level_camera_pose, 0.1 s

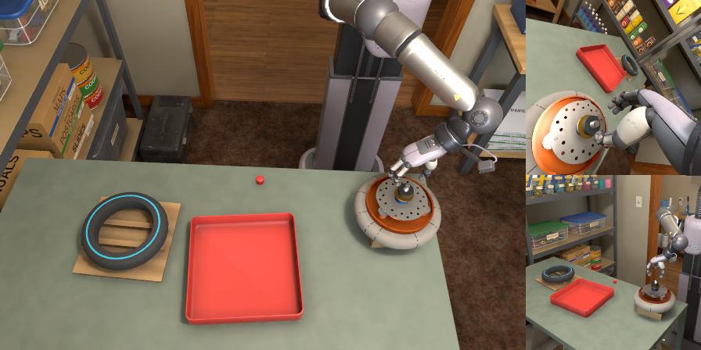R 322 778 546, 0 100 0, -99 0 -11, 43, tips 12 11 104, 20 67 105, 5 67 105, -9 34 55. Base. Camera 984, 0 81 58, 100 0 0
R581694386500600500401500489043t500500500i500500500m500500500r500500500 B500500500

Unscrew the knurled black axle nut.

R582696386501600500401501489044
